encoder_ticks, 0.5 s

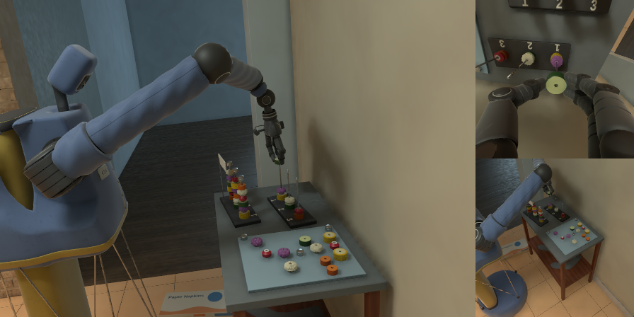R joints 119 -2 -114 81 -68 24 75, 817 207 209, 14 2 -99, -15 99 -1, 31, tips 0 -27 176, 15 26 178, -15 27 178. Torso joints 614. Base. Camera 556 -1371 736, 5 95 -31, 99 -8 -9
3403,2021,753,2973,1279,2322,2907,31,0,-27,176,15,26,178,-15,27,178,614,0,0,2048

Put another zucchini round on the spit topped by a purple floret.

3363,2034,729,3060,1342,2160,2978,16,0,-19,173,15,20,177,-15,21,176,614,0,0,2048
